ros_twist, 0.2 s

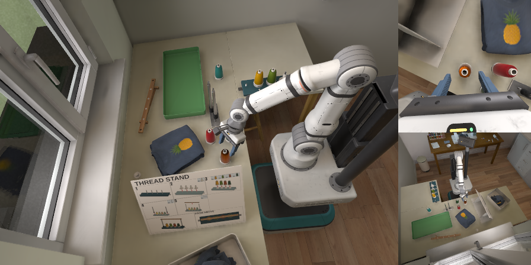R 394 -11 921, 26 15 -95, 51 -86 0, 66. Base. Camera 439 497 1907, 6 -52 -85, -99 7 -11

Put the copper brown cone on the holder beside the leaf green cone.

twist: {linear: {x: 0.015, y: 0.009, z: -0.091}, angular: {x: 0.00, y: 0.00, z: 0.00}}
gripper: {position: 0.066}
cmd_vel: {linear: {x: 0.000, y: 0.000}, angular: {z: 0.00}}
